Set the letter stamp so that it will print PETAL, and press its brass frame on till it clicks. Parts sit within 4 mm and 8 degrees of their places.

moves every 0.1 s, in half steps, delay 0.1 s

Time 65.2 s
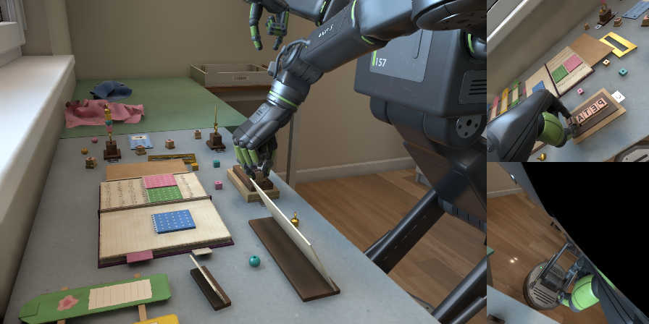C521 R515520481500600500595500532014t515526624i515568625m506543574r490540566l479539559e508484539 L506573413514599506594485529004t515468624i516442626m507455562r490457556l478458551e552493351

L509502501488500523500
L510502505493500523500
L507502508495500516500
L504504505
L503506501
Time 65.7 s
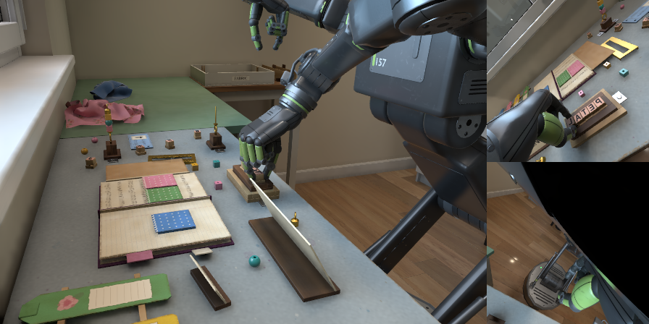C521 R515520481500600500595500532014t515526624i515568625m506543574r490540566l479539559e508484539 L507574414498600497596503529004t515468624i516442626m507455562r490457556l478458551e549495355

L504506499
L502498499500500500500
hold
hold
hold
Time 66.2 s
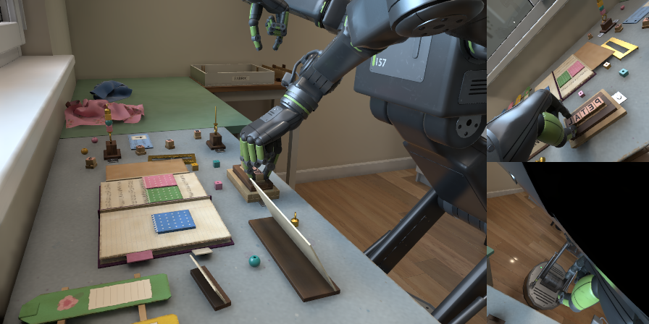C521 R515520481500600500595500532014t515526624i515568625m506543574r490540566l479539559e508484539 L507574414497600497596504529004t515468624i516442626m507455562r490457556l478458551e549495355

hold
hold
R487512494500490500500t500502500i500499500e496494487 L503498501t501492498i501509497
R470526486500476500500t501506499i501495499m500500499r500500499l500501499e489492472 Lt500498500i500502500
R453542479500464500500t500503500i500498500m500500501r500500501l500501500e483490455 Lt500502500i500498500
R438556476500454500500t501507498i501493498m500500499r500500499l500501499e482488443 Lt500503500i500497500
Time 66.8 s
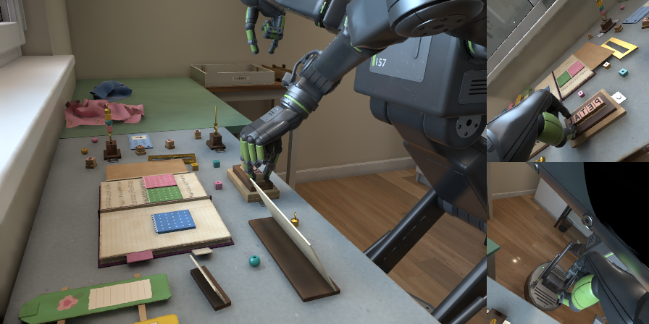C521 R511523479500600500592500540012t515528624i516567625m506543574r490540566l479539559e507483536 L507574414497600496596504529005t515468624i516441626m507455562r490457556l478458551e549495355

R426568471501444502500t500497501i499502501m500500501r500500501l500500501e480490431 L502496499t500506499i499491499m500500501r500501501l500500501
R421574469501440502500e483486421 Lt500508500i499491499m500501505r500502504l501502503
R418578468501438502500e487482416 L502488499t500504500i499494499m500501504l501503504
R418576468499436503500e493484414 L501480497500502500500t500500501i500498500m500501508r500501507l500501504
R418576468499436503500e490508423 L500466487500506500500i500501500m500500505r500501505l500501502
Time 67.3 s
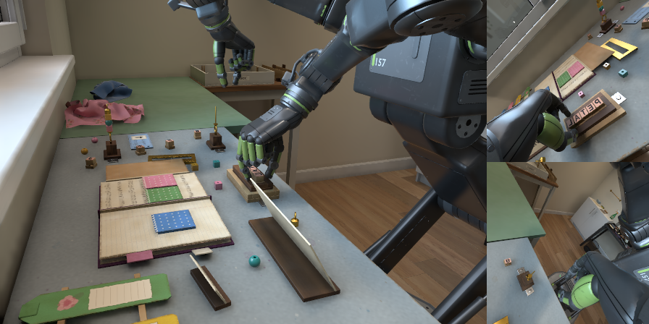C521 R490542472501600500560499580012t515528625i515566626m506543574r490540566l478539560e502479517 L507573414497600497596504529016t515476624i515432625m507456566r490459559l478460554e549494355

R417578470499436503500e485534435 L502454472502512499500r500500504l500500502
R419582470499436503500 L497444446502528499500i500501500m500500502r500500502
R423580470499438503500 L494442424503542497500m499500502r500500502l501500502
R437568474501448502500 L494444409503548495500
R451554480499460503500 L494446403503550495500m500500502l501500502e613468438
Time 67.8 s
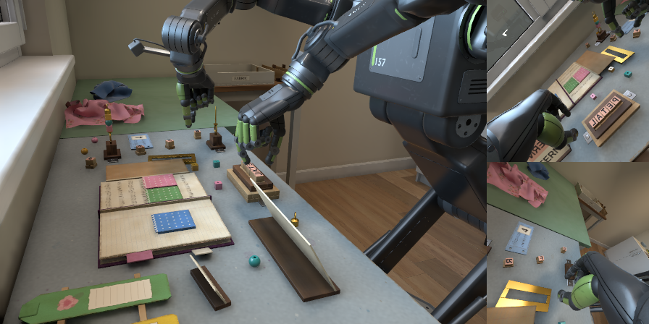C521 R467565464501600500504500600013t515527625i515567626m506543574r490540566l479539560e498488500 L506561403498600498600502509014t515474625i515432625m507457572r490459565l478461557e564486342

R467542488499472503500 L493452414501546497500m500500502r500500501l500500502e594470459
R479532494499484503500 L492458429502540499500e569492472
R491518497499492503500 L494470449502532499500
R496508501 L497478465500522500500
R499502503 L500488481498512501500
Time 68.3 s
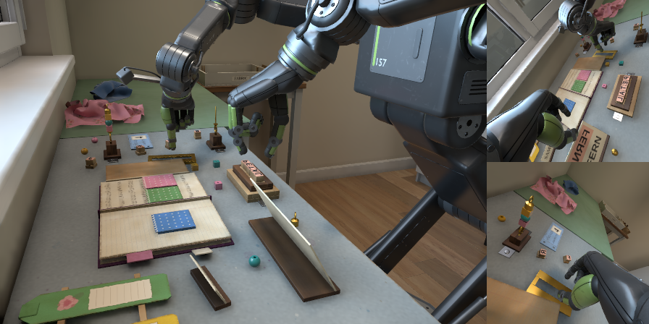C521 R459576460501600501480499598013t515527625i515567626m506543574r490540566l479539560e498494495 L504549381500600501596501470014t515474625i515432625m506457574r490460566l478461559e587482330

R501500502 L502494493500506500500
L502498499
hold
hold
hold
hold
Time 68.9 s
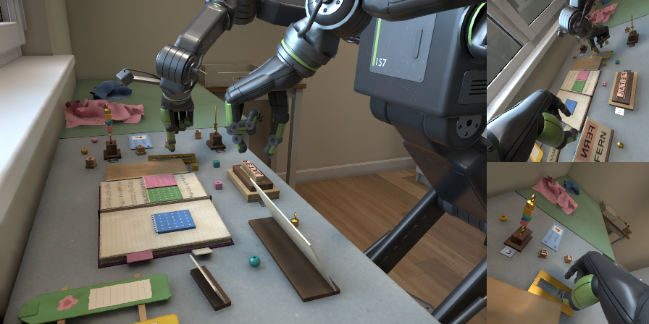C521 R459576460500600501480500598013t515527625i515567626m506543574r490540566l479539560e498495495 L503548378500600501594501465014t515474625i515432625m506457574r490460566l478461560e589483329

R501498504
L501498504
R501498504
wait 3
R501500504
R499504504
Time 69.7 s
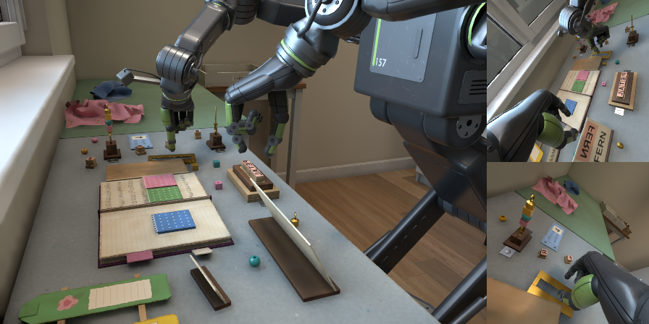C521 R458576461500600500480500598013t515527625i515567626m506543574r490540566l479539560e498495495 L503548379500600501594501465014t515474625i515432625m506457574r490460566l478461560e588483329

R500508506
R500510506498500501500
R500510506
R500508506
R501508504
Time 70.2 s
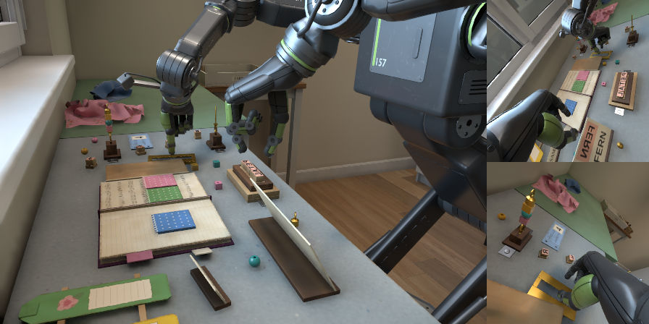C521 R458579462500600500480500598013t515527625i515567626m506543574r490540566l479539560e497496496 L503548379500600501594501465014t515474625i515432625m506457574r490460566l478461560e588483329

R501510502
R501510502
R501508502
R503508501
R503508501
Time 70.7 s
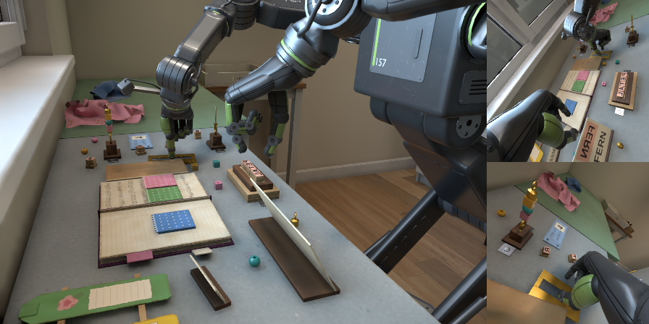C521 R458582462500600500480500598013t515527625i515567626m506543574r490540566l479539560e497498495 L503548379500600501594501465014t515474625i515432625m506457574r490460566l478461560e588483329

R503506501
R501506502
R501506502
R503498501
hold
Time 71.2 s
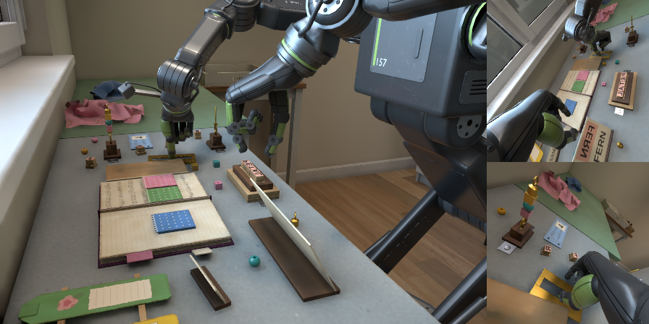C521 R458583462500600500480500598013t515527625i515567626m506543574r490540566l479539560e497499495 L504548378499600501594501465014t515474625i515432625m506457574r490460566l478461560e588483329

Ri500499500
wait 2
R501498502
Rt500507500i501494500
R501496502
Rt500507500i501493500
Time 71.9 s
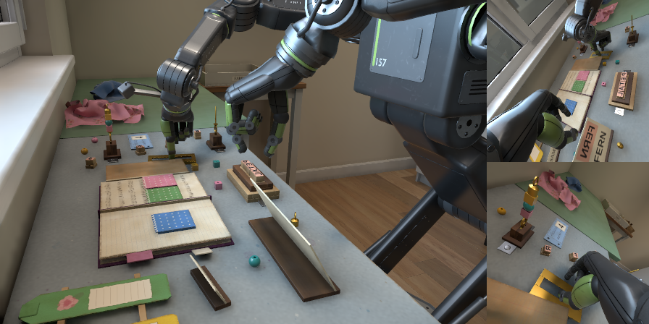C521 R458583462500600500480500598009t515529625i516564626m506543574r490540566l479539560e497499495 L503548379500600501594501465014t515474625i515432625m506457574r490460566l478461560e588483329

Rt499500499i500493499
Rt500504499i500496499
Rt501509497i501492497m500500498r500500498l500500499
Rt502516495i502490496m500500497r500500497l501500497
Rt501516495i502488496
Rm500500497r500500497
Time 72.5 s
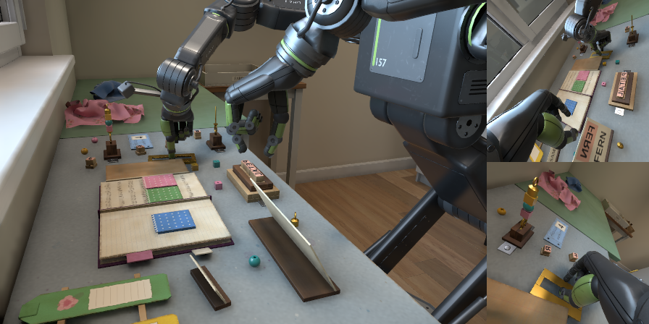C521 R458583462500600500480500598003t515533624i516559625m506544573r490540565l478539559e497499495 L503548379500600501594501465014t515474625i515432625m506457574r490460566l478461560e588483329

R503500503t501512496i502489496m500500497r500500497l501500498
R508504506t500503499i500496498m500500497l500500498
R514504510t500504499i500496499m500500497r500500497l500500498
R521504514t500506498i500495498m500500497l500500498
R527504519
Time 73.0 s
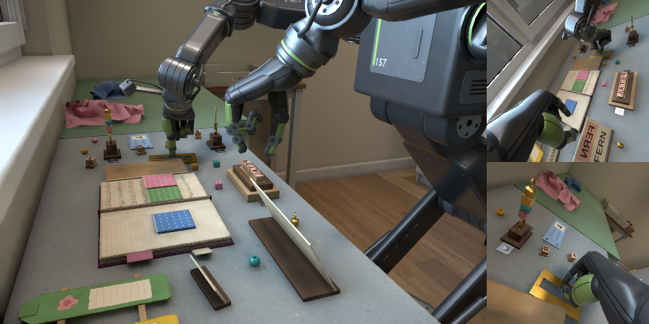C521 R459582463499600500480500598000t516539623i516554624m507544568r490540561l479539555e497498496 L503548378500600501594501465014t515474625i515432625m506457574r490460566l478461560e588483329

R528504520t500508497i501493497m500500497r500501498l500501498
R528504522
R528504520
R522504516m500501498r500501498l500501498
R516504512
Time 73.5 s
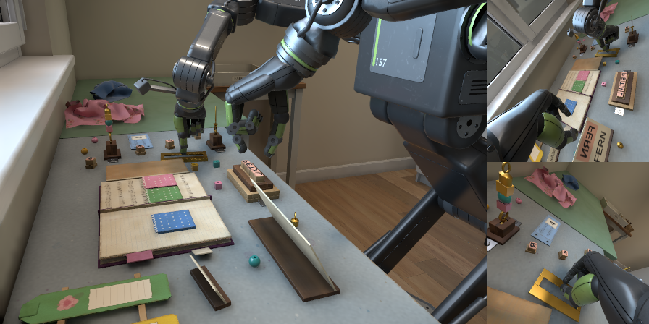C521 R465582467499600499480500598000t516539623i516554624m507544565r490541558l479540553e497495502 L504548378500600501594501465014t515474625i515432625m506457574r490460566l478461560e588483329

hold
R506504506r499501499l500501499
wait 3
Rt500507498i501494498r500501500l500500501
R503502503t500500499i500501500m500500502r500500502
Rt499491501i499510501m500499507r500498506l501499504
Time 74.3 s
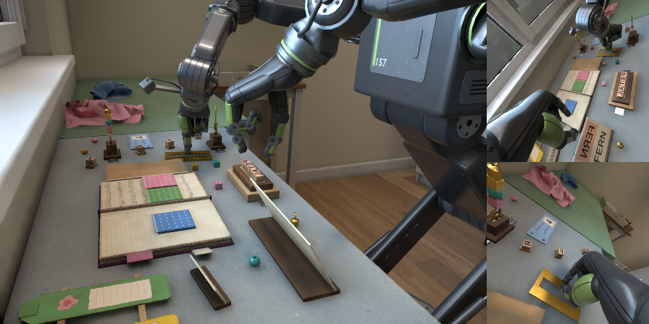C521 R467582468500600499480501598000t516538623i517554624m507545563r490542556l478542551e497495504 L503548378500600501594501465014t515474625i515432625m506457574r490460566l478461560e588483329

Rt499488502i498513502m500499509r500498505l501496506
Rt499487502i498514502r500499508l501497507
Rt499486502i499507501m499500505
R504500499t499487502i500502500r500500504
Rt500497501
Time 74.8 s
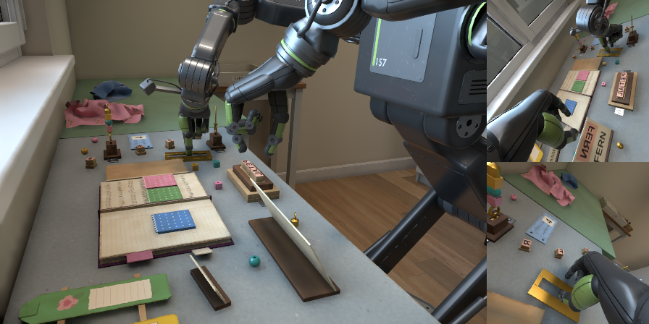C521 R467583469500600500480500598015t515525624i515568626m506544573r490540565l479539559e497495504 L503548379500600501594501465014t515474625i515432625m506457574r490460566l478461560e588483329

R503486501t500501500l500500501
R502478499t500504500
R504474492
R505472484
R505476482
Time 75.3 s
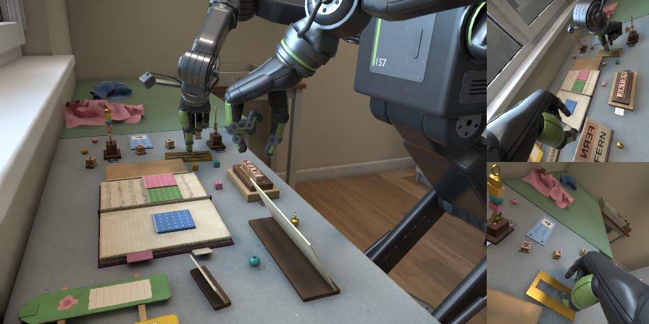C521 R468578467500600500480500598015t515526625i515568625m506544574r490540566l478539560e497493504 L503548379500600501594501465014t515474625i515432625m506457574r490460566l478461560e588483329

R503482484
R503488491
R503492495
hold
hold
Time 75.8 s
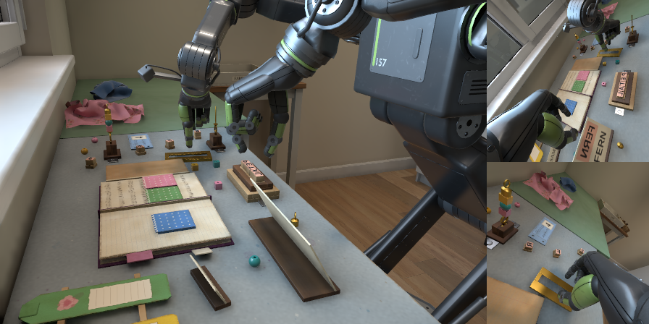C521 R468575464500600500480500598014t515526625i515568625m506544574r490540566l478539560e498491501 L503548379500600501594501465014t515474625i515432625m506457574r490460566l478461560e588483329

hold
Rt500499500i500502501
Rt500491501i499511502
Rt500477501i499524501
Rt500467499i500532498
Rt500470497i500527496
Ri501516497
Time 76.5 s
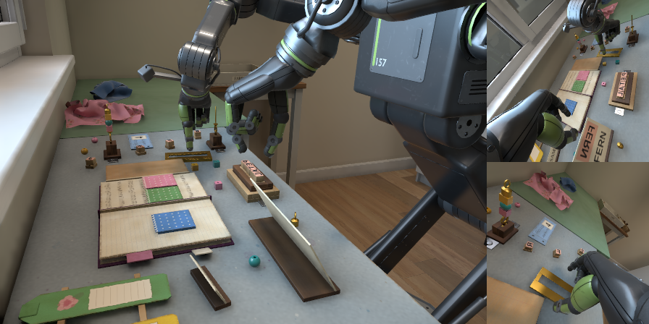C521 R468575464500600500480500598054t515501626i515596626m506544574r490540566l478539560e498491501 L503548379500600501594501465014t515474625i515432625m506457574r490460566l478461560e588483329

hold
hold
hold
Rt500512501i499494501
R500500500t500516500i499488501
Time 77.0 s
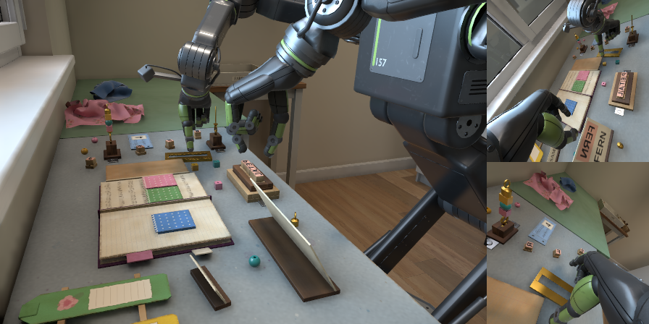C521 R468575464500600500480500598070t515488623i515604624m506544574r490540566l478539560e498491501 L503548379500600501594501465014t515474625i515432625m506457574r490460566l478461560e588483329

R499502498t500515498i500488501
R499506496t500511492
R499508498t500505494i500492491
R502510499t500503495i500492488
R503510501t500503494i500496492
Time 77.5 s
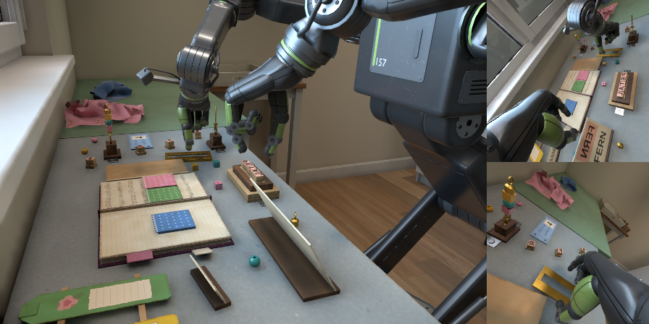C521 R468577463500600500480500598041t515508618i515586622m506544574r490540566l478539560e498492500 L503548378500600501594501465014t515474625i515432625m506457574r490460566l478461560e588483329

R501508502500500500500t500503497i500500497
R501508502t500506496i500498501m500500499r500500499l501501499
R501510502t499501498i500498497m501500500r501500500l501500500
R501510502t500499499i500499497r501500500
R501510502r500500501
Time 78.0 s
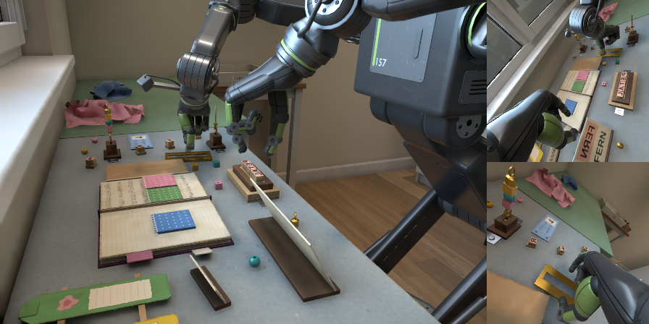C521 R468580463500600500480500598034t515513612i515581615m506544574r490540566l479539559e497494499 L503548379500600501594501465014t515474625i515432625m506457574r490460566l478461560e588483329

R501508502t500499500r499500500
R503508501
R503510501
R501510502
R501510502
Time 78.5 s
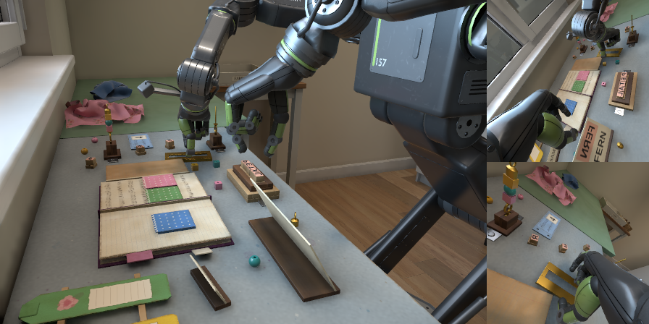C521 R468583463500600500480500598036t515512612i515582613m507544574r490540566l479539560e497496499 L503548379500600501594501465014t515474625i515432625m506457574r490460566l478461560e588483329

R503508501
R503506501
R501506502
R501506502
R501504502
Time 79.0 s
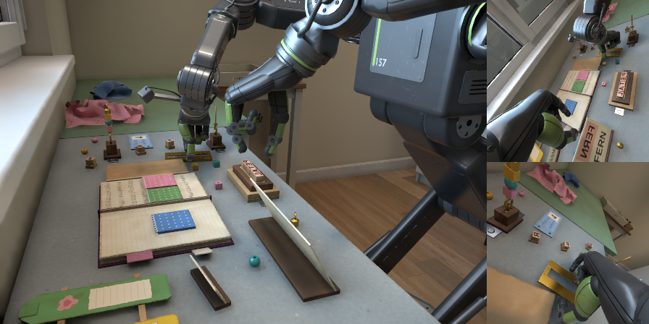C521 R468586463500600500480500598036t515512612i515582613m507544574r490540566l479539560e497498498 L503548379500600501594501465014t515474625i515432625m506457574r490460566l478461560e588483329

R501504502
R503506501
R503506501
R501498502
hold
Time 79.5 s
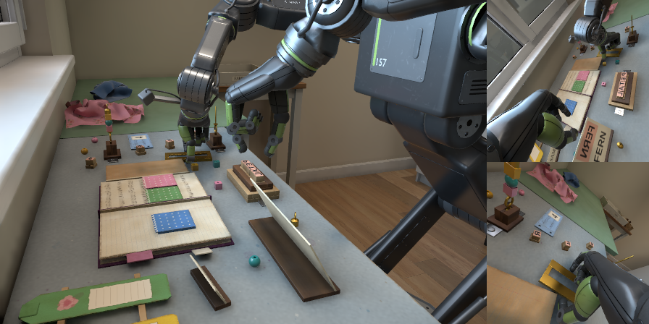C521 R468586463500600500480500598036t515512612i515582613m507544574r490540566l479539560e497499498 L504548379500600501594501465014t515474625i515432625m506457574r490460566l478461560e588483329

hold
hold
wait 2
R505498503t501505494i501495494
hold
Ri501496495
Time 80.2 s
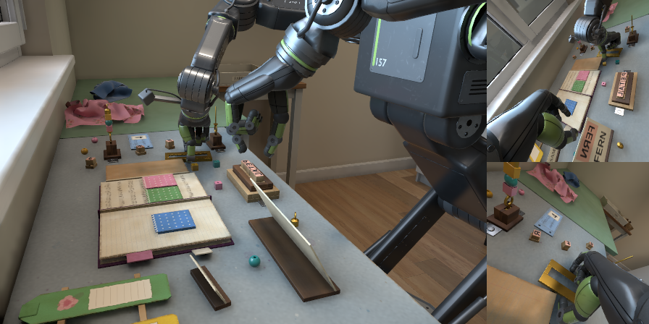C521 R468586463500600500480500598032t515514610i516579610m507544574r490540566l479539560e497499498 L503548379500600501594501465014t515474625i515432625m506457574r490460566l478461560e588483329

Rt501504498i501496499
Rt501505500i501495500
Rt500502500i500498500
Rt500508499i501493498m500500498r500500498l500501498
Rt501514496i502487495m500500497r500500497l501500497
Rt501516496i502485495
Rt501516495m500500497r500500497l501500497
Ri502484494m500500497r500500497
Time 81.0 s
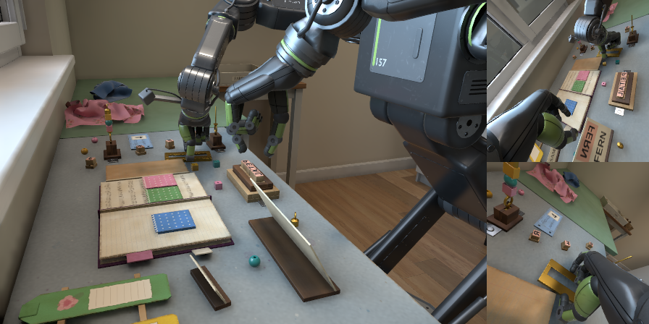C521 R468586463500600500480500598028t516518607i517577608m507544572r490540564l479539557e497499498 L503548378500600501594501465014t515474625i515432625m506457574r490460566l478461560e588483329

Rm500500497l500500497
Rm500500497r500500497l500500498
hold
R501492502m500500497r500501497l500501498
R503482501
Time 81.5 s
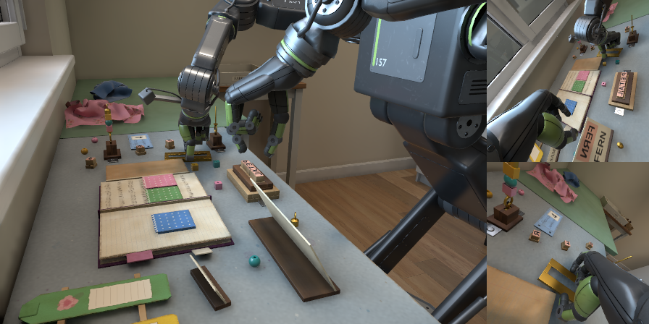C521 R468586463500600500480500598027t517518608i516578608m507544567r490540559l479539554e497499498 L503548378500600501594501465014t515474625i515432625m506457574r490460566l478461560e588483329

R504466499503492501500m500500497r500501498l500501498
R509454495503482501500
R517450488503468503500
R525450479503456503500m500501498r500501499l500501499
R534454470506450504500
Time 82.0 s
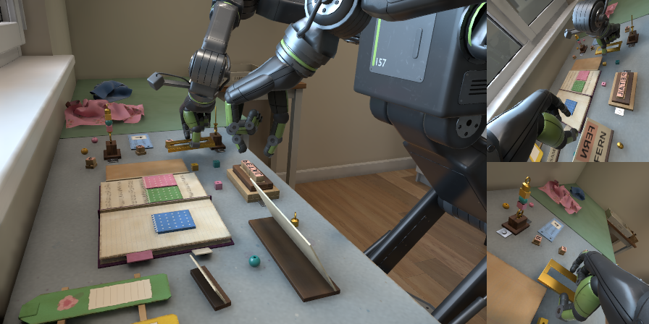C521 R471576461499600502463498593027t517518608i516578608m507544564r490541557l478540552e498492499 L503548379500600501594501465014t515474625i515432625m506457574r490460566l478461560e588483329

R543460463506446504500
R549470457504446505500t499515495r500501499l500501500
R550478454504446505500
R551486456504446507500
R553490456502446508500
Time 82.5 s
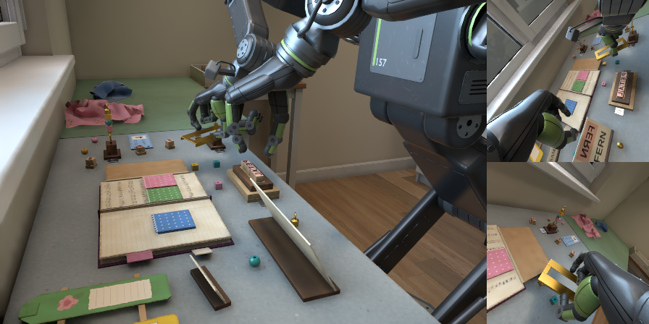C521 R482568449492600504422491562028t516518608i516578608m507545562r490542556l478542551e500482496 L503548378500600501594501465014t515474625i515432625m506457574r490460566l478461560e588483329

R555494455500444506500e505494482
R553496456500444506500e498510492
R552500458500446506500e492528496
R551504456500446506500e493530492
R551508456498446507500e490538495
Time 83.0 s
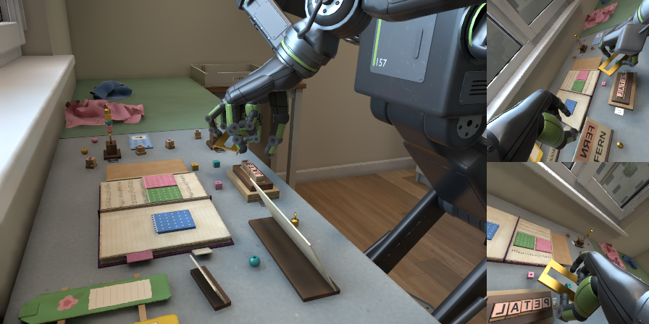C521 R497567436485599499402485514028t516518608i516578608m507545562r490542556l478542551e501483492 L504548378500600501594501465014t515474625i515432625m506457574r490460566l478461560e588483329

R552510458496446508500e494532494
R542512467496454506500e495528497
R534514474497464505500e494532500
R522512482499478503500e494526500
R515512489498488501500
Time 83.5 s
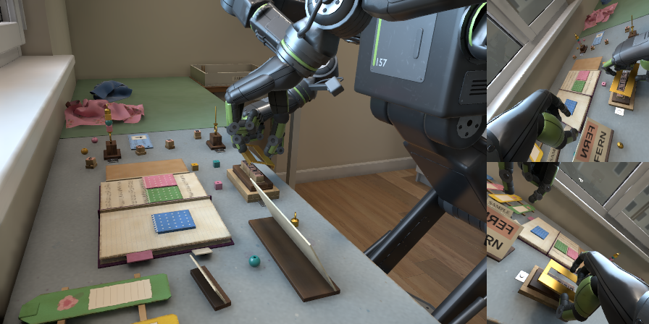C521 R508571426482598490406479472028t516518608i516578608m507545562r490542556l478542551e499491490 L504548378500600501594501465014t515474625i515432625m506457574r490460566l478461560e588483329

R508508493498494501500
R504506499
hold
R501498504
hold
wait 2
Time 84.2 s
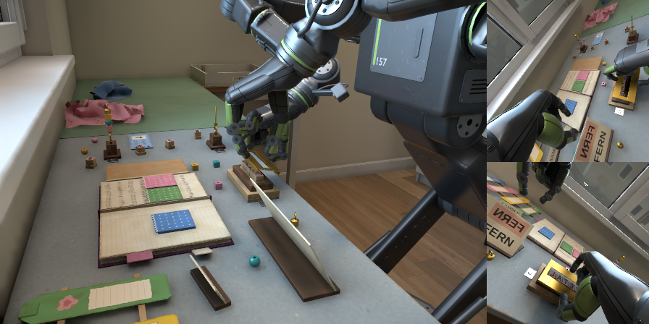C521 R509573424482598489407479468028t516518608i516578608m507545562r490542556l478542551e499494489 L503548378500600501594501465014t515474625i515432625m506457574r490460566l478461560e588482329

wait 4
R499500503
R496502501498498501500
R494504502497498499500
R492506502497498499500
R492508502
R496508501498498501500
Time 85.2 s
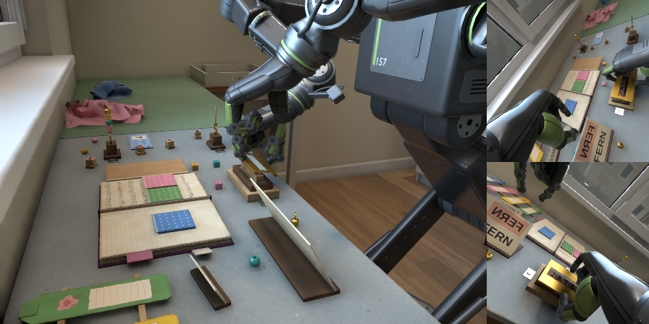C521 R508575424482598487408479467028t516518608i516578608m507545562r490542556l478542551e498495490 L503548378500600501594501465014t515474625i515432625m506457574r490460566l478461560e588482329

R500508500t499515494r499501500
R499506503
R498504501
R496502501
R496500501
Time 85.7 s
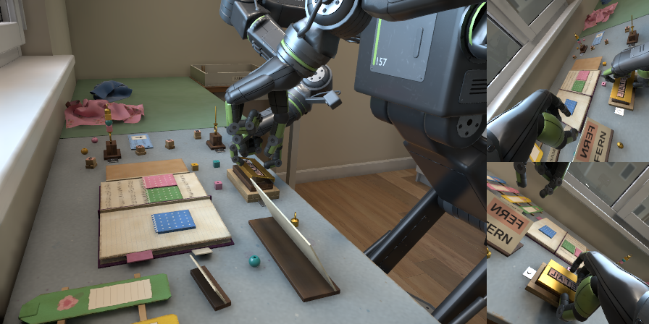C521 R507577424482598487408479467028t516518608i516578608m507545562r489543556l478542551e498497491 L503548378500600501594501465014t515474625i515432625m506457574r490460566l478461560e588482329

R496500501
R496500499501500497500
R496500499503500491500
R496500501505500484500
R496502501506500479500
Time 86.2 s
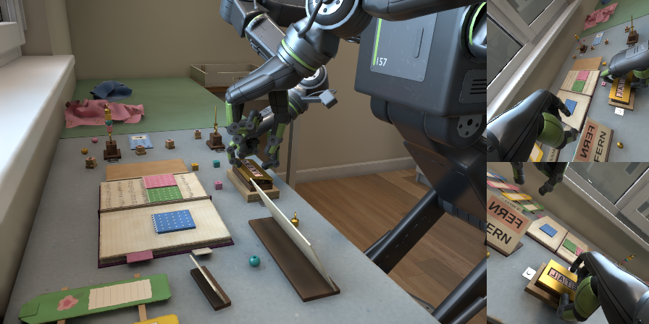C521 R506578423487599488407484466028t516519608i516578608m507545562r489543556l478542551e498496492 L504548378500600501594501465014t515474625i515432625m506457574r490460566l478461560e588482329

R498502501507500477500
R498502501507500477500
R498502501508500479500
R499502503506500481500
R501500504505500484500
